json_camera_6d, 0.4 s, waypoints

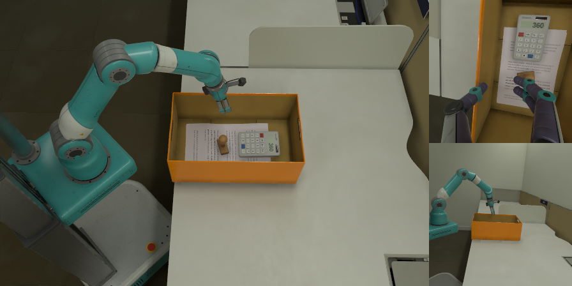R 35 -136 1291, 25 33 91, 15 91 -37, 40, tips 0 -28 122, 10 27 123, -10 27 123. Camera 1247, -1 -49 -87
{"arm": {"position": [0.035, -0.136, 1.291], "rotation": [0.956, -0.232, -0.179, 0.152, 0.915, -0.375], "gripper": 0.040, "thumb": [0.000, -0.028, 0.122], "index": [0.010, 0.027, 0.123], "middle": [-0.010, 0.027, 0.123]}}

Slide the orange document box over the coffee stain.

{"arm": {"position": [0.043, -0.176, 1.306], "rotation": [0.938, -0.153, -0.312, -0.021, 0.871, -0.491], "gripper": 0.040, "thumb": [0.000, -0.028, 0.122], "index": [0.010, 0.028, 0.123], "middle": [-0.010, 0.027, 0.123]}}
